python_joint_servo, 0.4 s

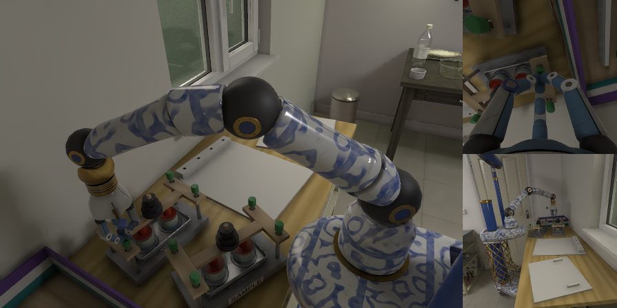R joints -32 47 -15 68 12 67 -17, 586 232 183, -1 -1 -100, 83 56 -1, 0, tips 0 -7 148, 8 4 148, -6 4 148. Torso joints 592. Base. Camera 106 519 744, 41 -71 -58, -88 -47 -5
arm.servo_j([-0.566, 0.812, -0.267, 1.189, 0.204, 1.175, -0.299])
arm.gripper.move(0.000)
arm.move_thumb(0.000, -0.007, 0.148)
arm.move_index(0.008, 0.004, 0.148)
arm.move_middle(-0.006, 0.004, 0.148)
torso.move(0.592)
base.move(0.000, 0.000, 0.000)

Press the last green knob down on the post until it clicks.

arm.servo_j([-0.566, 0.815, -0.266, 1.195, 0.205, 1.166, -0.299])
arm.move_thumb(0.000, -0.001, 0.145)
arm.move_index(0.002, 0.001, 0.144)
arm.move_middle(0.001, 0.000, 0.144)
